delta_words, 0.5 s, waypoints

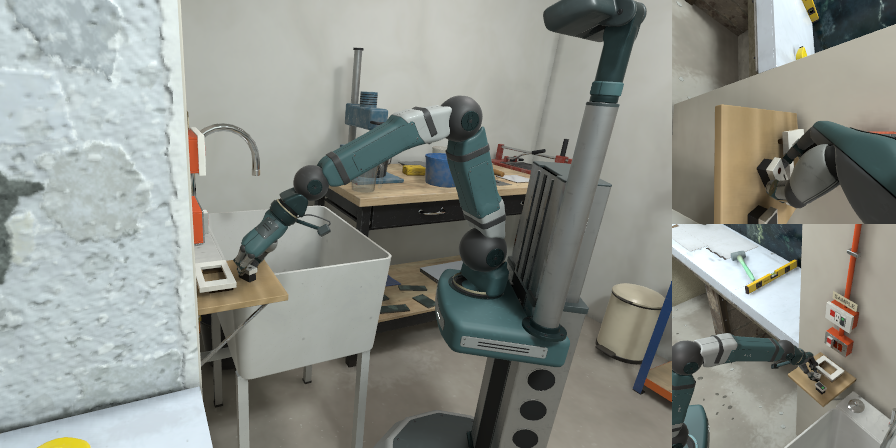R -170 407 844, -36 85 39, -59 11 -80, 9, tips 16 30 124, 15 65 126, 6 43 71. Base. Camera 437, 2 33 94, 100 -6 0

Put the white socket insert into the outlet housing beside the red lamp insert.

R right 1 down 1 tipaway 7 ccw 9 tipleft 8 close 9t500503499i500496499m500500501 B500500500
